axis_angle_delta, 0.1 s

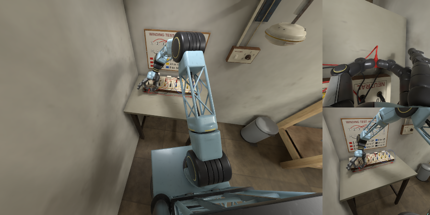R 748 226 67, -36 41 -84, 24 91 34, 2, tips 0 -15 157, 30 95 176, 0 11 160, -30 100 175. Base. Camera 13 195 786, 58 -7 -81, -12 -99 0

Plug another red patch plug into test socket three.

position: 1.3 -0.4 -2.7; rotation: -0.89 0.11 -0.44 1.1; gripper: 0.0; thumb: 0.0 1.3 -0.8; index: 0.0 0.0 0.0; middle: 0.0 -2.3 -1.5; ring: 0.0 0.0 0.0
base: 0.0 0.0 0.0
